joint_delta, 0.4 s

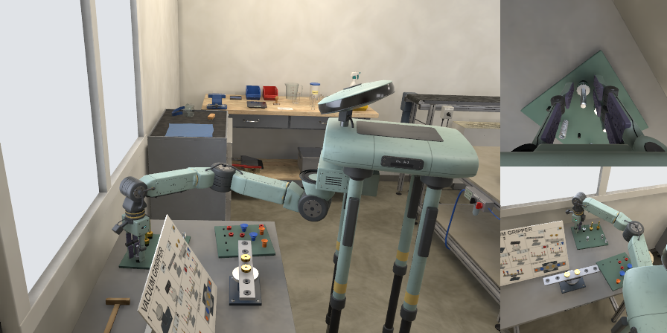R joints 6 98 -86 64 -84 97 -5, 799 284 40, 0 0 -100, 90 -45 0, 34. Torso joints 617. Base. Camera 183 1428 860, 19 -91 -36, -98 -21 4

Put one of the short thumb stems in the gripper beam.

R500500500499500500500466 B500500500
